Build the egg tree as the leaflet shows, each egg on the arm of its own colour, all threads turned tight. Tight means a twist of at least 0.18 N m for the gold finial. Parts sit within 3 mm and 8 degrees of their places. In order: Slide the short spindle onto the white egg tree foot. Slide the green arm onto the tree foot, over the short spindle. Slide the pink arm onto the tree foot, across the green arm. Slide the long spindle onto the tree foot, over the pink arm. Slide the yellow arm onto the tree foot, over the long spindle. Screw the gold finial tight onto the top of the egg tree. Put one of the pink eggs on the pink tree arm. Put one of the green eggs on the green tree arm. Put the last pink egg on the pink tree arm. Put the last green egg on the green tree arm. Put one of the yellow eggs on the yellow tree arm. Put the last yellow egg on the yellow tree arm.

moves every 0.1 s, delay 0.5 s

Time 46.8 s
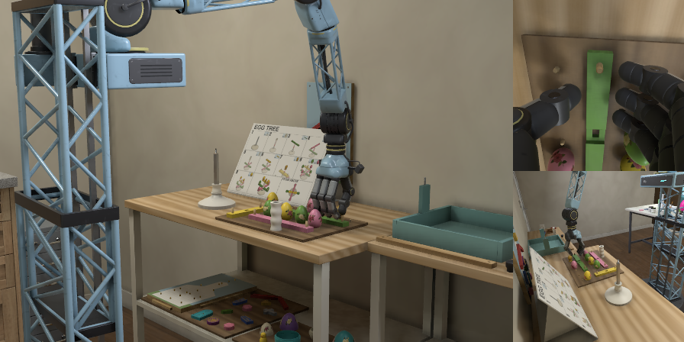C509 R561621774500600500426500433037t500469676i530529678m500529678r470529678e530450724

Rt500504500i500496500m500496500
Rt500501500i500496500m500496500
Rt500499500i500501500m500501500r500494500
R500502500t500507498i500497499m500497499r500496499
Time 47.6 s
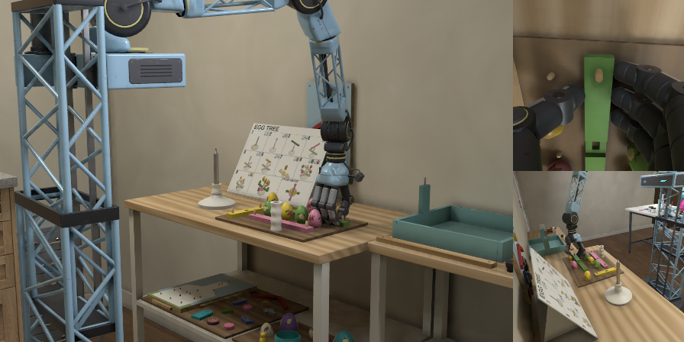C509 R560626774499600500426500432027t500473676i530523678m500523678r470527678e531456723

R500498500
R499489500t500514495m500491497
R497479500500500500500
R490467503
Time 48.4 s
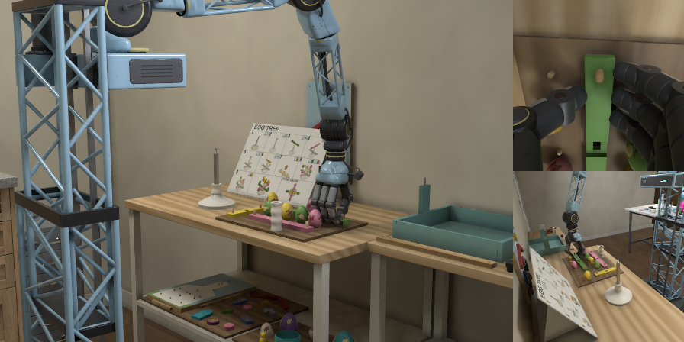C509 R560623774500600500426500433025t500475675i530523677m500523678r470524678e531455724

R455468516
R454471519e473468521
R454474521e473471521
R454475523500499501500e473474520
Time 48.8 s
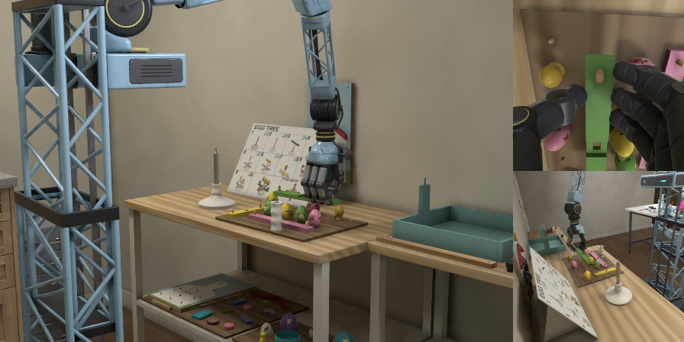C509 R551608777501600500426501432025t500475675i530523677m500523678r470524678e527439725

R454476524e473477519
R454478526e472480519
R455479528500500501500e472482518
R456480530
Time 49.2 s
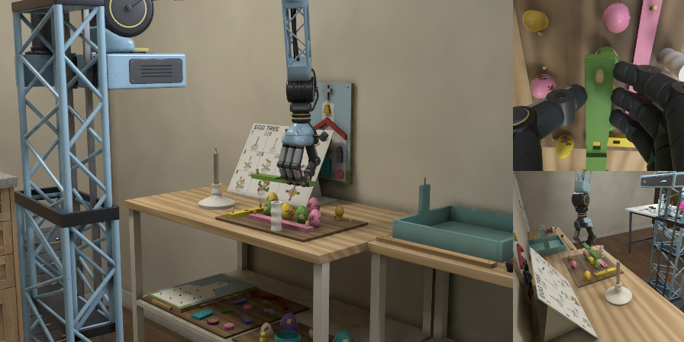C509 R532595784501600500426500432025t500475675i530523677m500523678r470524678e516423734

R457481531
R457483533
R458484535
R459485537
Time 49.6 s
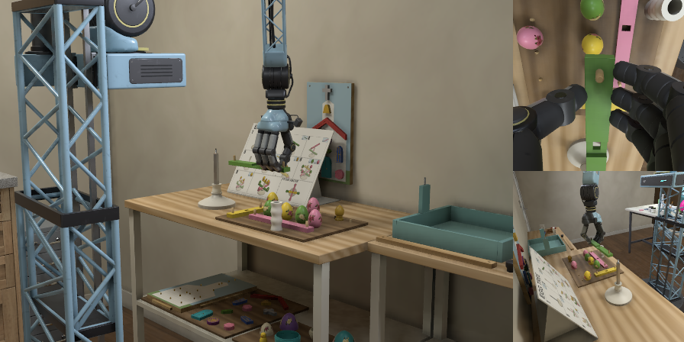C509 R513585794500600500427500432025t500475675i530523677m500523678r470524678e503413743

R461487537500499501500
R464490538
R468494535
R475499528e484506517
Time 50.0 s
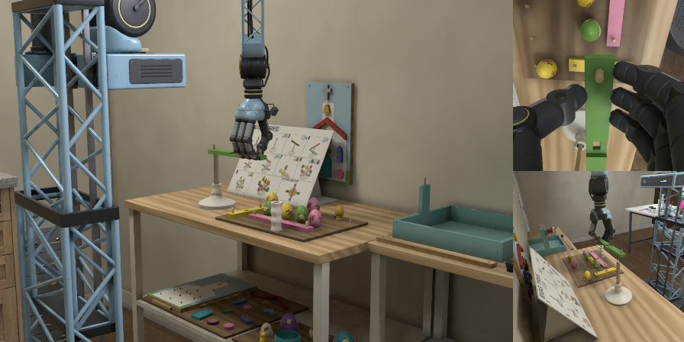C509 R495577807500600500427500432025t500475675i530523677m500523678r470524678e491407750

R484503519e489507513
R493504508e495505507
hold
R501500499
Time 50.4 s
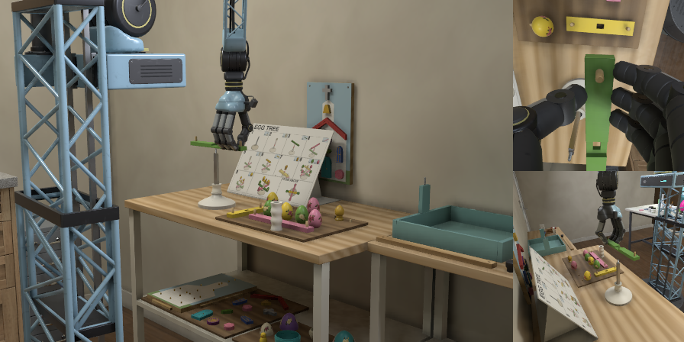C509 R479572823500600500427499431025t500475675i530523677m500523678r470524678e482406758

hold
R501499501
R503500506
R506500512500501501500
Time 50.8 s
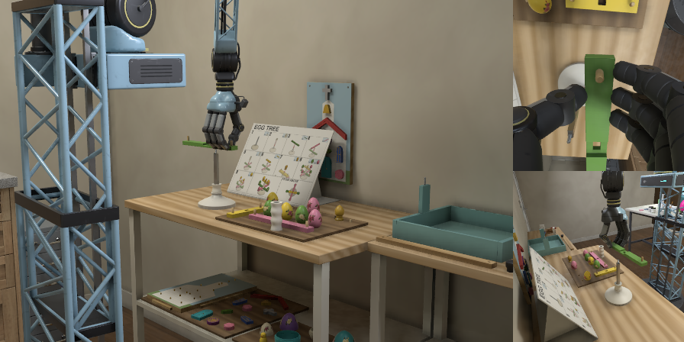C509 R473574830500600499427499431025t500475675i530523677m500523678r470524678e477409764

R509501519
R511502523500502500500
R508507519
R504512512
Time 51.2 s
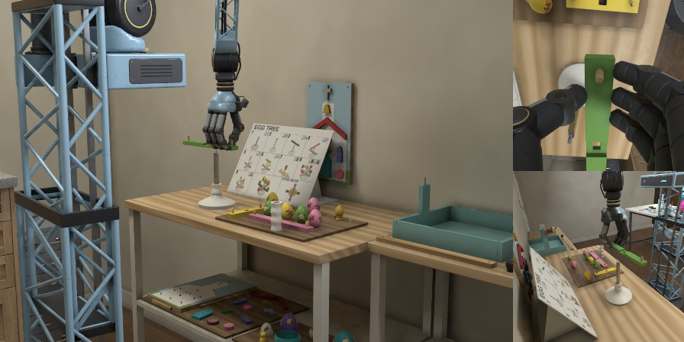C509 R474573830500600500427499431025t500475675i530523677m500523678r470524678e477409764

R503512506
R502510501
R501505500
R499502499
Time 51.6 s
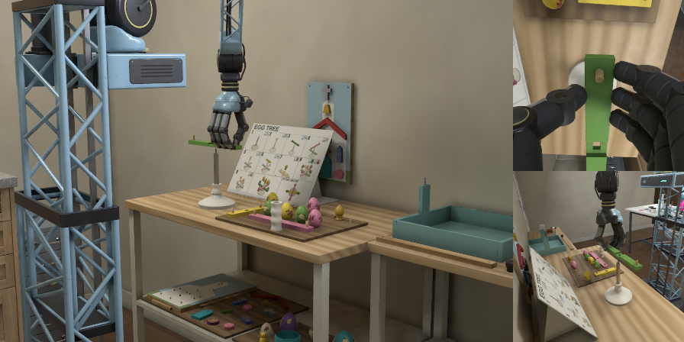C509 R477574838499600499426499433025t500475675i530523677m500523678r470524678e479413765

hold
hold
R501502500
R501505500500500501500
